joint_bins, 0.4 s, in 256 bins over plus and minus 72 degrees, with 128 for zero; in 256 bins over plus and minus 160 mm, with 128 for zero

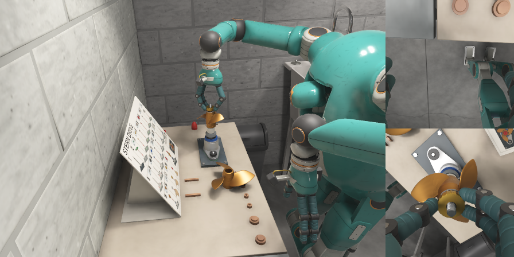R joints 94 61 -68 109 96 -92 103, 441 -153 1003, 2 1 -100, 83 -56 1, 23, tips 0 -21 145, 12 19 147, -12 20 147. L joints 53 97 -52 143 -94 75 -27, 277 308 906, 0 0 -100, 0 -100 0, 126, tips 0 75 145, 12 -74 147, -12 -74 147. Torso joints 472. Base. Camera 535 842 1453, -2 -88 -47, -100 5 -5

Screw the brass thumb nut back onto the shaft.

129 128 126 127 129 130 169 15 128 128 128 128 129 129 128 129 128 128 128 128 128 128 128 128 255 128 128 128 128 128 128 128 128 128 129 128 128 128
